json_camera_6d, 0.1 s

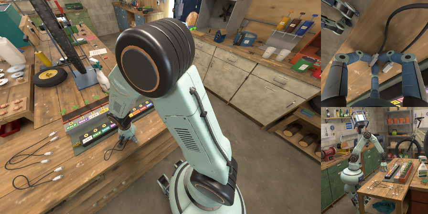R -178 188 657, 0 63 78, -77 -49 40, 18, tips 0 -16 133, 15 9 133, -15 10 133. Base. Camera 1510, 0 -63 -78
{"arm": {"position": [-0.178, 0.188, 0.657], "rotation": [-0.637, 0.600, -0.484, -0.771, -0.494, 0.403], "gripper": 0.018, "thumb": [0.000, -0.016, 0.133], "index": [0.015, 0.009, 0.133], "middle": [-0.015, 0.010, 0.133]}, "base": [0.000, 0.000, 0.000]}

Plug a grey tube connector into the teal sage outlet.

{"arm": {"position": [-0.179, 0.189, 0.659], "rotation": [-0.637, 0.600, -0.484, -0.771, -0.493, 0.403], "gripper": 0.003, "thumb": [0.000, -0.014, 0.131], "index": [0.010, 0.006, 0.129], "middle": [-0.011, 0.006, 0.129]}, "base": [0.000, 0.000, 0.000]}
